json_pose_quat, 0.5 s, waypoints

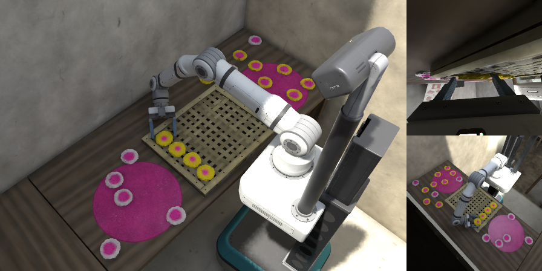R 578 149 42, -60 60 -53, -70 -71 -1, 84. Base. Camera -155 822 1360, 36 -47 -80, -79 -62 1
{"arm": {"position": [0.578, 0.149, 0.042], "rotation": [0.189, -0.811, 0.330, 0.445], "gripper": 0.084}, "base": [0.000, 0.000, 0.000]}

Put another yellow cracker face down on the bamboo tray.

{"arm": {"position": [0.570, 0.135, 0.062], "rotation": [0.183, -0.828, 0.338, 0.408]}}
